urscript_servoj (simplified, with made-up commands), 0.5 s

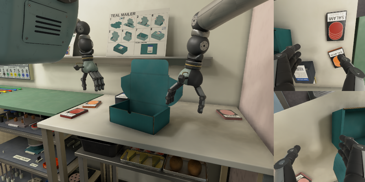R joints 88 73 -98 110 -74 1 51, 456 -375 123, 4 14 -99, 25 96 15, 109, tips 0 -64 145, 23 62 146, 0 62 147, -23 62 147. L joints 106 29 -120 99 -61 13 57, 535 130 143, -2 -10 -99, 22 97 -11, 103, tips 0 61 145, 23 -60 147, 0 -60 147, -23 -60 147. Torso joints 831. Base. Camera -201 -413 315, 92 34 -21, 35 -94 0
right: servoj([1.5353, 1.2781, -1.7036, 1.9259, -1.2982, 0.0198, 0.8936])
right: rq_move(35)
right: set_thumb([0.000, -0.064, 0.145])
right: set_index([0.023, 0.062, 0.146])
right: set_middle([0.000, 0.062, 0.147])
right: set_ring([-0.023, 0.062, 0.147])
left: servoj([1.8476, 0.5020, -2.0904, 1.7289, -1.0600, 0.2327, 0.9973])
left: rq_move(46)
left: set_thumb([0.000, 0.061, 0.145])
left: set_index([0.023, -0.060, 0.147])
left: set_middle([0.000, -0.060, 0.147])
left: set_ring([-0.023, -0.060, 0.147])
set_torso([0.831])
set_base([0.000, 0.000, 0.0000])

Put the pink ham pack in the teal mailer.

right: servoj([1.5092, 1.3442, -1.6859, 1.6410, -1.2872, 0.0752, 0.5569])
right: set_index([0.023, 0.063, 0.146])
right: set_middle([0.000, 0.063, 0.147])
left: servoj([1.8470, 0.5011, -2.0911, 1.7254, -1.0599, 0.2341, 0.9952])
left: rq_move(44)
left: set_thumb([0.000, 0.062, 0.145])
set_base([0.000, 0.000, 0.0001])
